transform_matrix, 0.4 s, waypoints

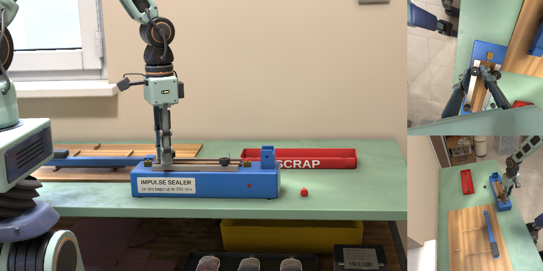R 358 -262 103, 0 0 -100, 90 44 0, 30. Base. Camera -1110 -613 504, 96 17 -23, 16 -99 -5
matrix: -0.437 0.899 -0.002 0.358 0.899 0.437 0.004 -0.262 0.004 0.000 -1.000 0.103; gripper: 0.030
base: 0.000 0.000 0.000

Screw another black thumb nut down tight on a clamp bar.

matrix: -0.978 0.210 -0.004 0.358 0.210 0.978 0.011 -0.261 0.006 0.010 -1.000 0.104
